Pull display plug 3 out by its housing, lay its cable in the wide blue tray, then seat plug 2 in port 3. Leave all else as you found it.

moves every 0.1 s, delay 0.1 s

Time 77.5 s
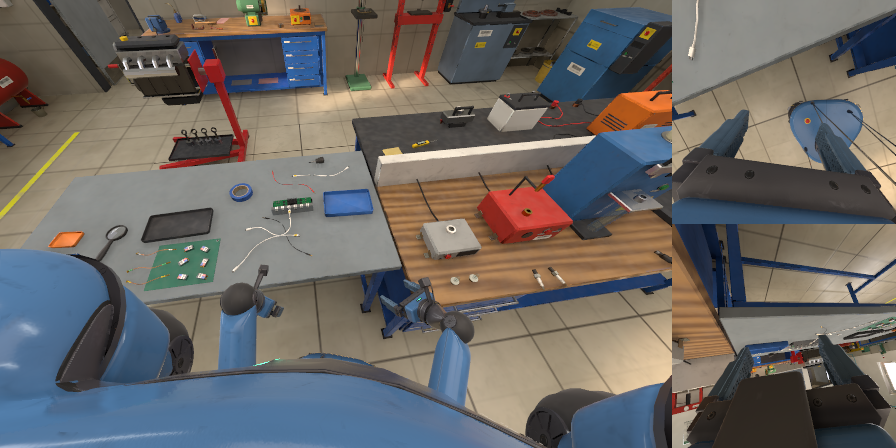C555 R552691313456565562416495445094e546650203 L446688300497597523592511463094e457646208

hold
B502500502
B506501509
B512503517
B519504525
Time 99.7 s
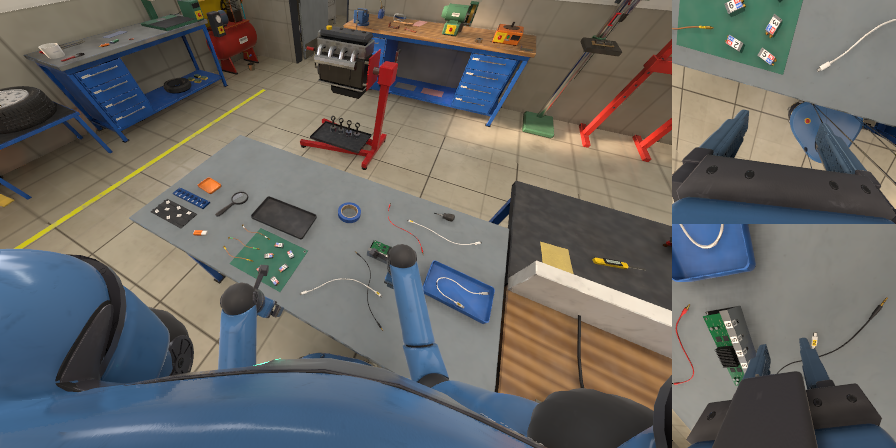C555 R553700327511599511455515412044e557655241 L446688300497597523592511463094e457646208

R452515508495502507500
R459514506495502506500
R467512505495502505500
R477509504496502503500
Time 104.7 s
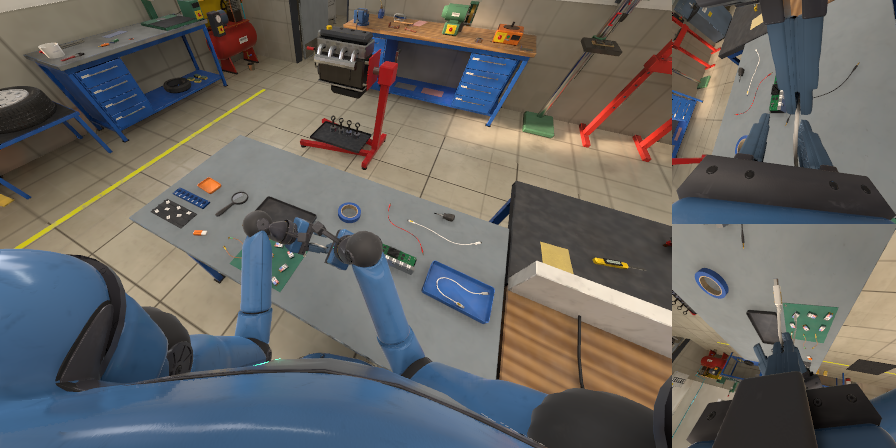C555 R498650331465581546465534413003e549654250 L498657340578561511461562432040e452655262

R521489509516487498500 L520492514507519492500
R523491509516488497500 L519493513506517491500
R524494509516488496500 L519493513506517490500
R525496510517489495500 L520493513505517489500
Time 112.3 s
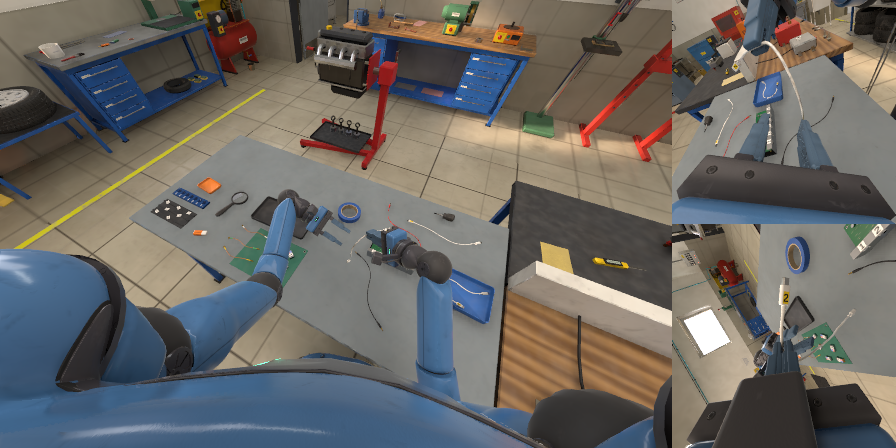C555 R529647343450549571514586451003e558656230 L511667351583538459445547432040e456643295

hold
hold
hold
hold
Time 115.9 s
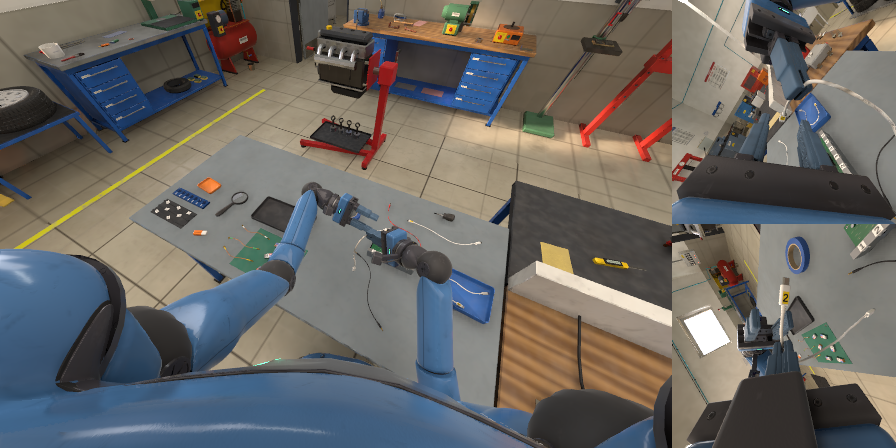C555 R529647343450549571514586451003e558656230 L534650353588516455467589467040e464638302

hold
L502500498500499500482
L506501497
L510501495
L514502493500500499500
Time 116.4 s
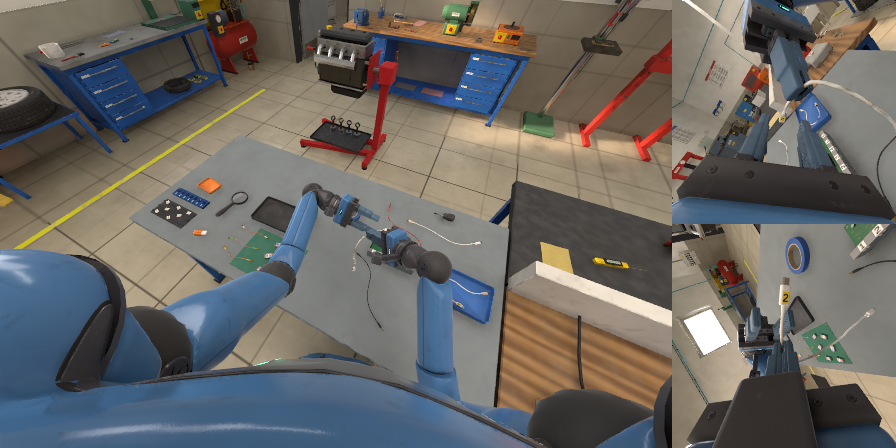C555 R529647343451549571514586451003e559656230 L535651352588516456468589467040e465639301

L515503493
L514502493500499500500
L511501494
L508501495
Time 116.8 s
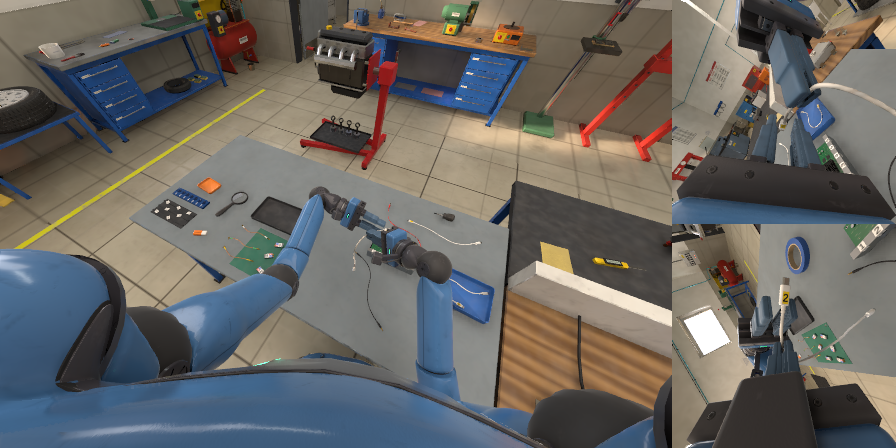C555 R529647343450549571514586451003e558656230 L541652350589515456468589467022e467640299

L505501497
L504501498
hold
hold
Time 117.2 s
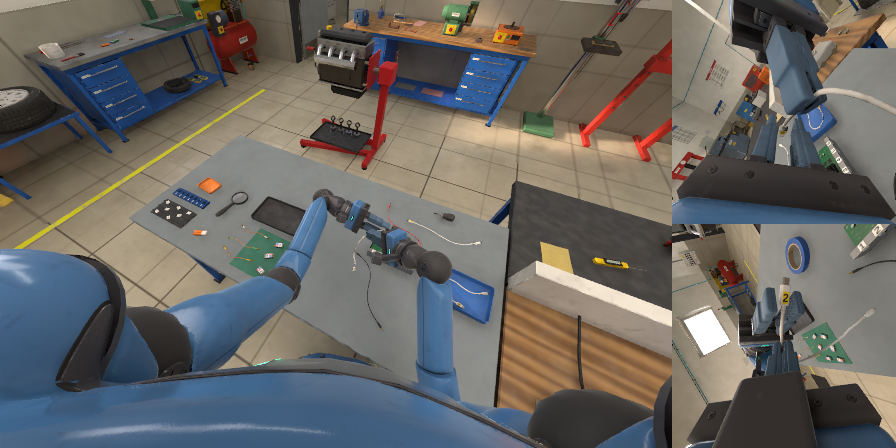C555 R529647343451549571514586451003e559656230 L544652348589515457468589467022e468640298

L500499500500500500478
hold
hold
hold
hold
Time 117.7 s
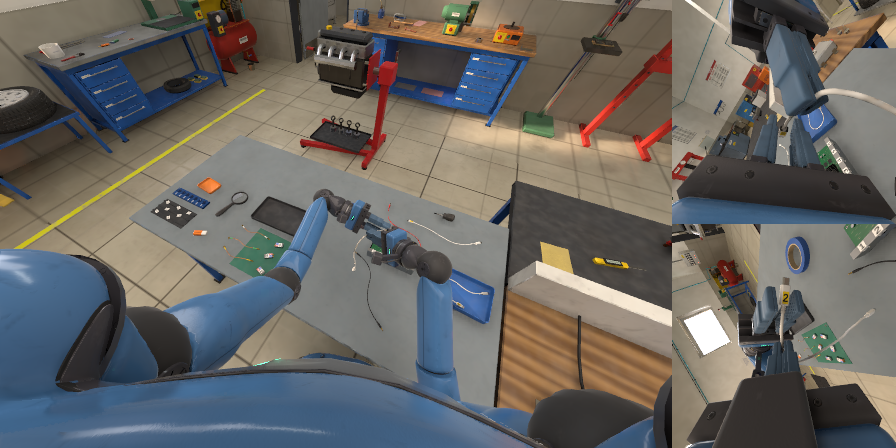C555 R529647343450549571514586451003e558656230 L544652348589515457468589467010e468640298

L500500500
hold
hold
R500500500500500500519
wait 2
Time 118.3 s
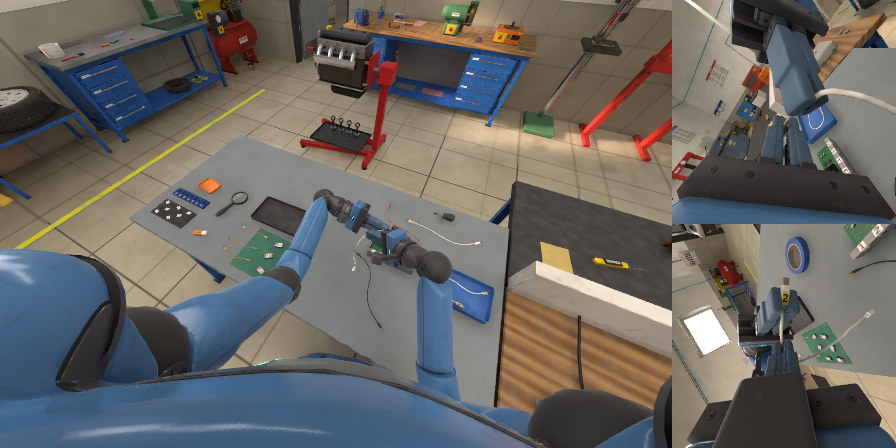C555 R529647343451549571514586451003e558656230 L544652348589515457468589467009e468640298

hold
hold
hold
R500499499
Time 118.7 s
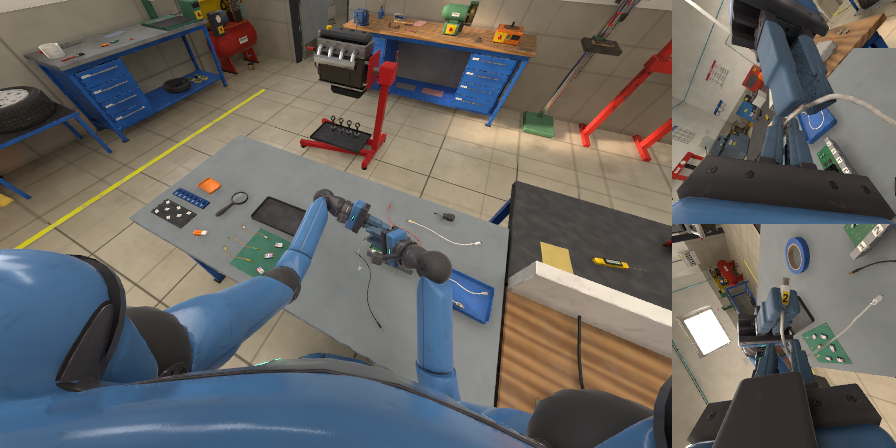C555 R529647343451549571514586451022e558656230 L544652348589515457468589467009e468640298

R502497496
R506494491 L499500499501500500500
R510489484 L499499499503500501500
R514486479 L499499499506500502500
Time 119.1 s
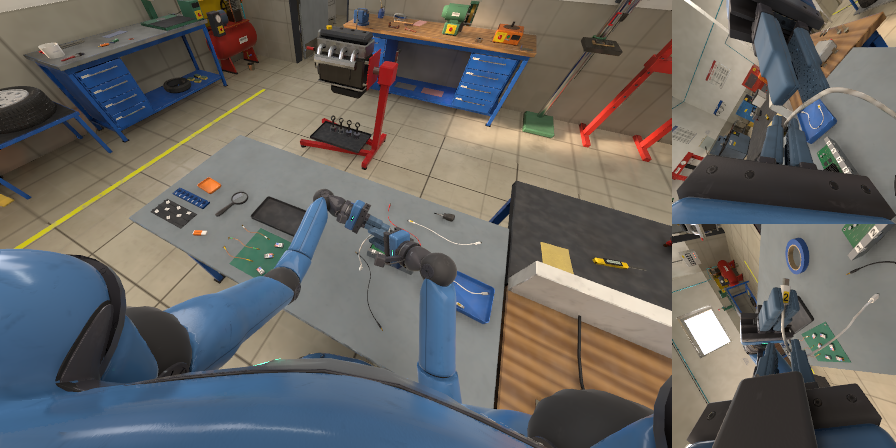C555 R531645340450549571514586450022e558656229 L544652348589516457468589468009e468640297

R516484477 L498499497509500504500
R515484477 L497498497512499505500
R511488483 L496498497515499506500
R507493489 L496498497517500506500
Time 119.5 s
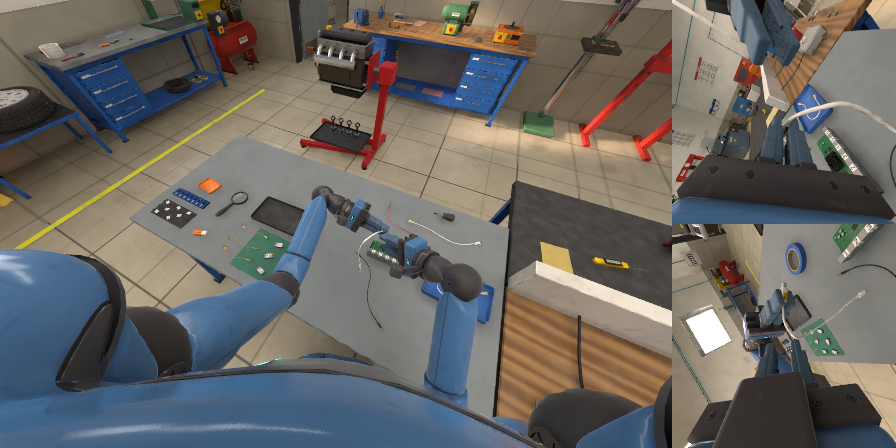C555 R537639331451549572514586451022e557656224 L543652347588528461462591482009e467642295

L495498497518500507500
R500499499 L495498498518499508500
L495498497518498508500
L495498496517498508500
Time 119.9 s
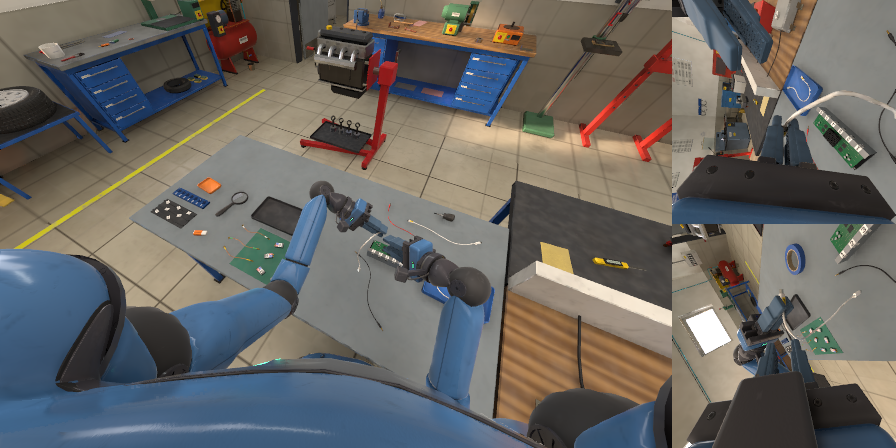C555 R538637329451549571514586451022e557655223 L541651346584548473452587506009e466645290

L494497497517499508500
L494497497517499509500
L494498497517498509500
L494497497517497509500
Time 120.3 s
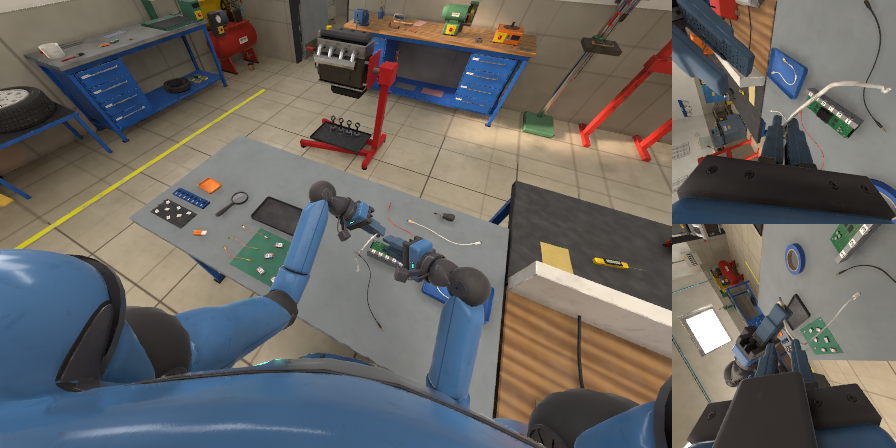C555 R538637329450549571514586451022e557655223 L538650345576564490440576527009e466647285

L493497497516497510500
L493497497515497510500
L493497496515497510500
L492497496515497510500
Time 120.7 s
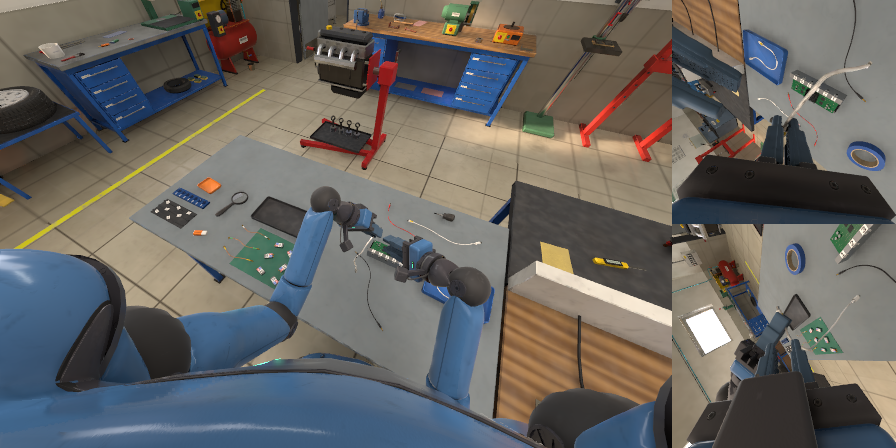C555 R538637329450549571514586451022e557655223 L535649343566574511429557540009e467650279

L491497496515497511500
L491497496514497511500
L492498496513497512500
L492499496512497512500
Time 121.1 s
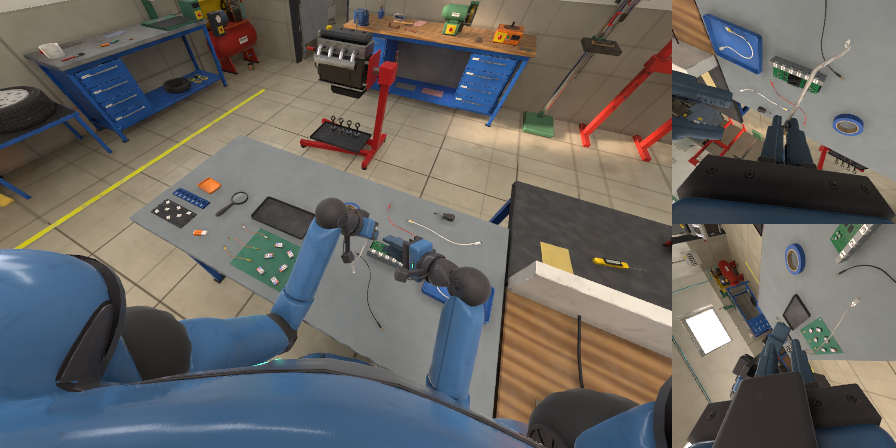C555 R538637329450549571514586451022e557655223 L531647342552580531419534547009e467651273

L492501495512497511500
L493504495511496511500
L497511495509497510500
L501518496507498509500
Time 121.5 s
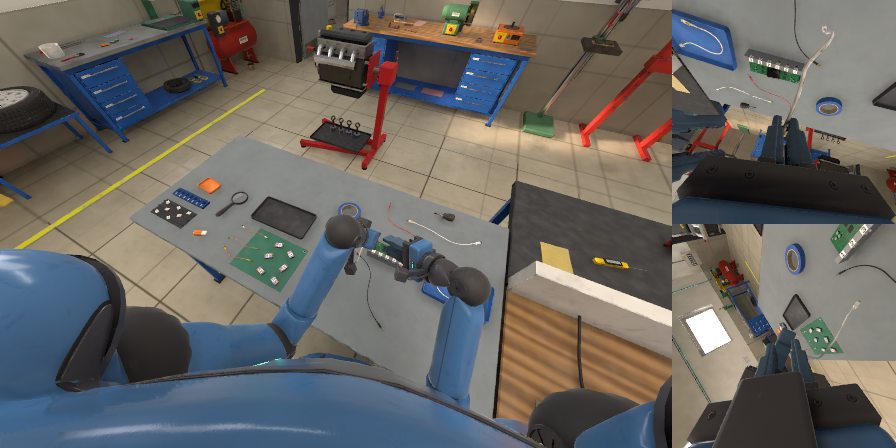C555 R538637329451549571514586451022e557655223 L528649340535581547412511547009e467653267

L505527497504498506500
L509535497502498504500
L512541498
L514547497500500502500
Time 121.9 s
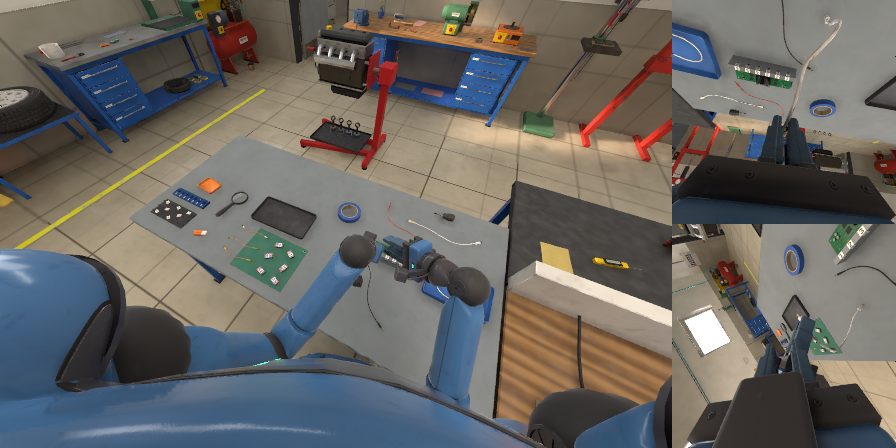C555 R539639328451551571515585449024e557655223 L531661338529580553411502545009e465654261

L514558498500499505500
L514567498
R504511501497501498500 L497478503502499498500
L490447501
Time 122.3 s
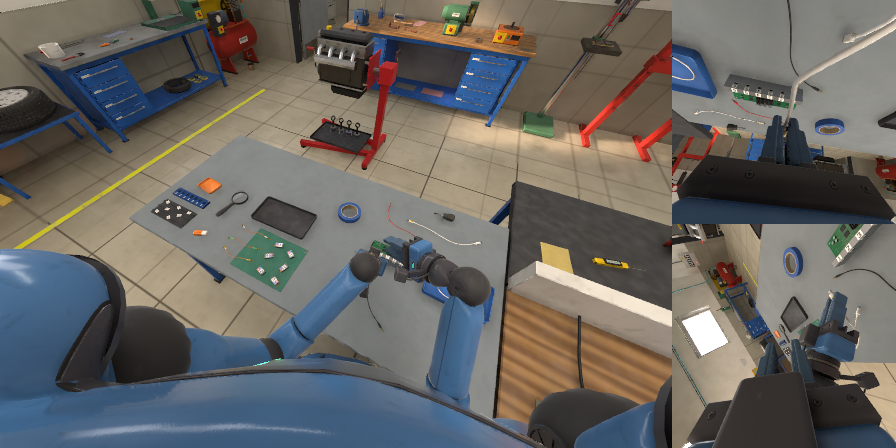C555 R539639329452552571517585449022e557655223 L537679338528581551411502545009e462655258

R502504499
hold
hold
hold
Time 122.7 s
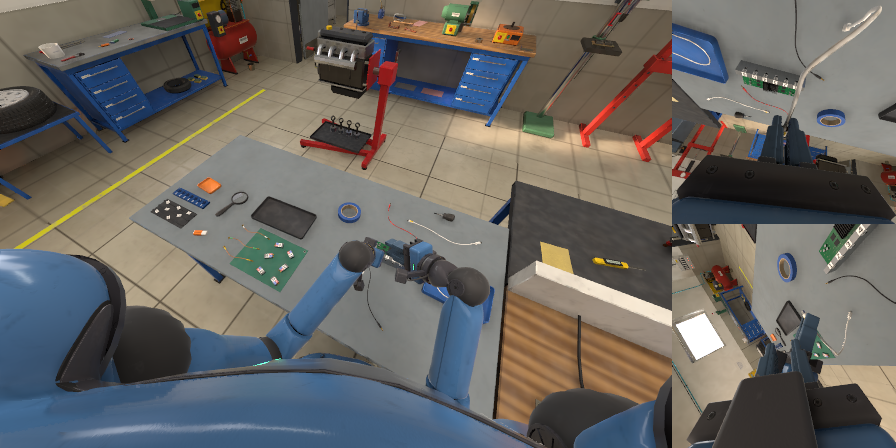C555 R541642328454554570518583447022e557655222 L534667338534580550412509546009e462655259

hold
R505500501500502500500
R513500502500504500500 L500500500
R525500503500507500500 L501503500
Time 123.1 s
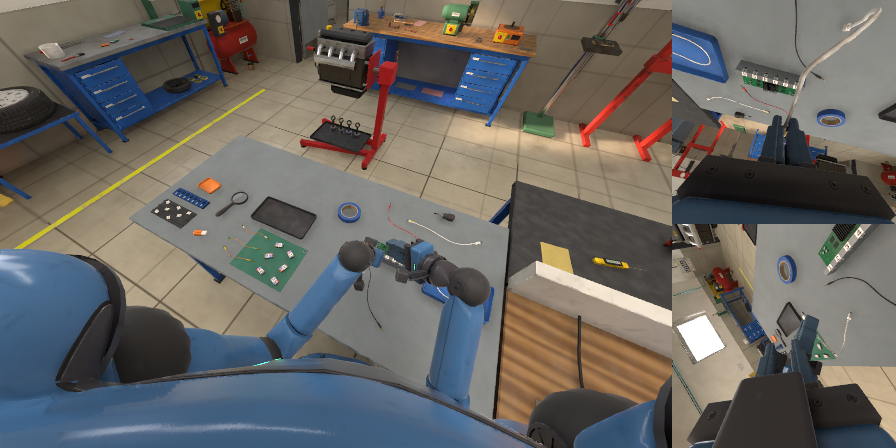C555 R542642329455554571517583447022e557655222 L534667338534580550412509546009e462655259

R535500505500511500500 L502508499500500501500
R544500506500513500500 L505516499
R548500507500514500500 L507523499500500502500
R546500506500513500500 L509529499500499502500
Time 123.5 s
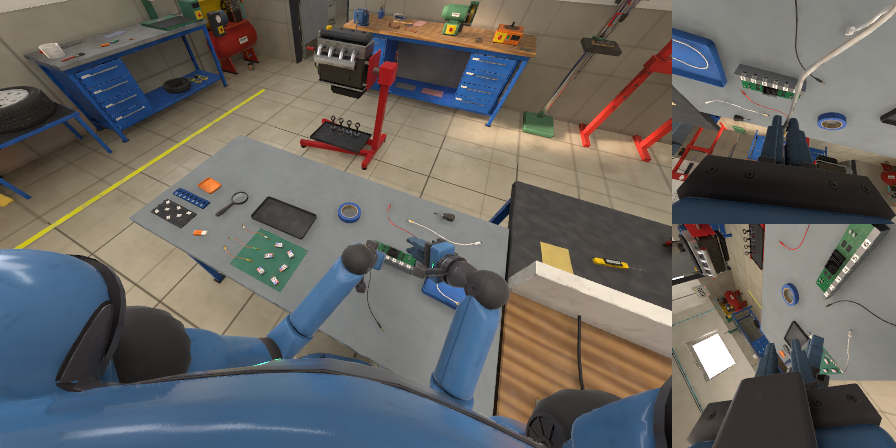C555 R559642331467554577507583445022e555655223 L536673338533580550411508546009e462655258

R540500505500512500500 L510534498501499502500
R528500504500509500500 L512540498501500503500
R517499502500506499500 L513544499500500503500
R508499501 L514543501500501503500
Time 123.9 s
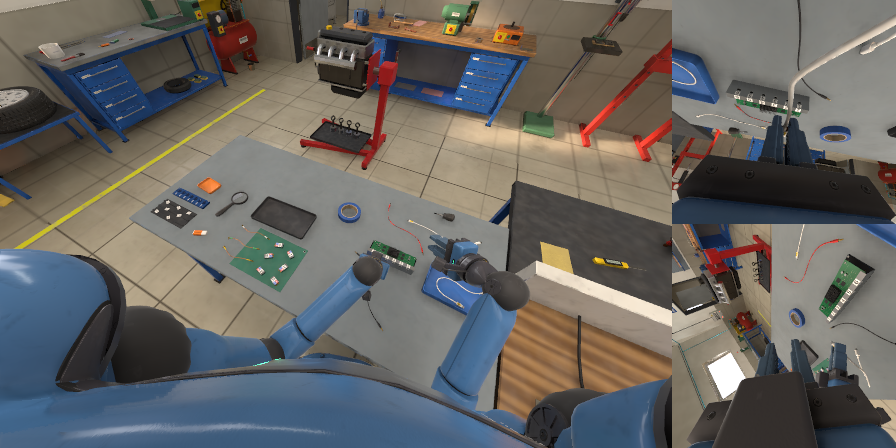C555 R575642333480554582498583444022e556656227 L541692337528582551411503545009e463655258

L514540504501501502500
L513536507500500502500
L512530510
L510523512500501500500
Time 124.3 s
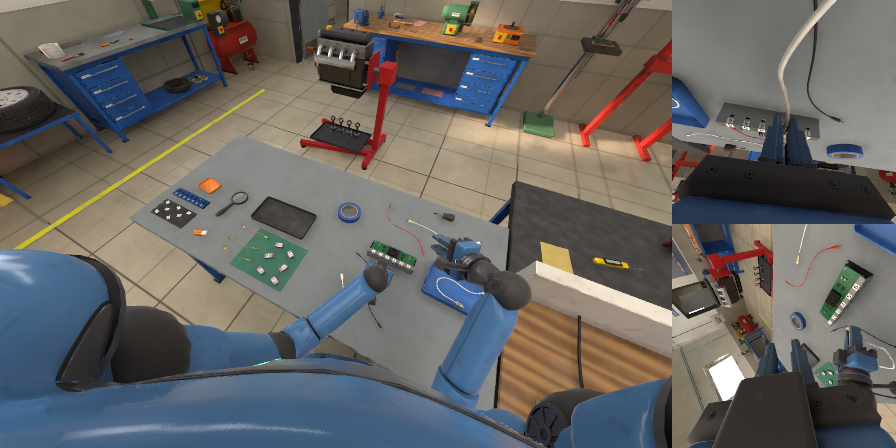C555 R576642333481554582498583444022e556656227 L547707340526582551411500545009e467654261

L507516512
L505510511500500500500
L504507509
L503504506
